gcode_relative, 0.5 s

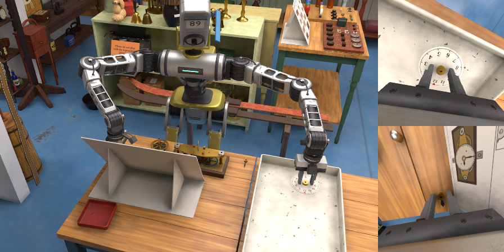R 470 -243 15, 0 0 -100, 100 -5 0, 28. L 468 535 22, 0 0 -100, -8 100 0, 36. Base. Camera 1556 278 1049, -79 -16 -59, -19 98 0

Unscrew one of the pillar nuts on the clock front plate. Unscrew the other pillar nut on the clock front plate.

T2 G91 G1 X-2.5 Y-23.6 Z56.9 A0.1 B0.0 C-20.5 S35.8
